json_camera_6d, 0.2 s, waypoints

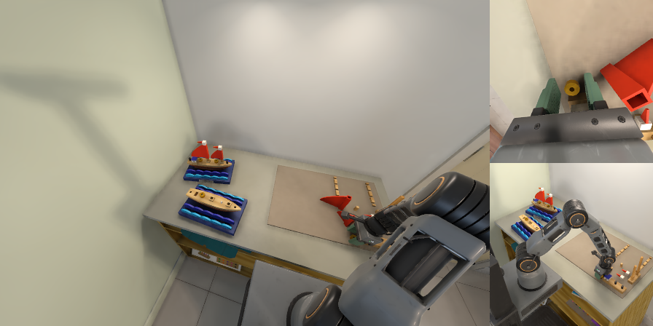R 468 315 702, -20 65 74, 28 -68 67, 42. Base. Camera 1556, 0 -70 -71
{"arm": {"position": [0.468, 0.315, 0.702], "rotation": [-0.939, -0.342, 0.049, 0.283, -0.683, 0.673], "gripper": 0.042}, "base": [0.000, 0.000, 0.000]}

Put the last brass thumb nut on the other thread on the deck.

{"arm": {"position": [0.467, 0.314, 0.701], "rotation": [-0.937, -0.345, 0.053, 0.289, -0.680, 0.674], "gripper": 0.002}, "base": [0.000, 0.000, 0.000]}
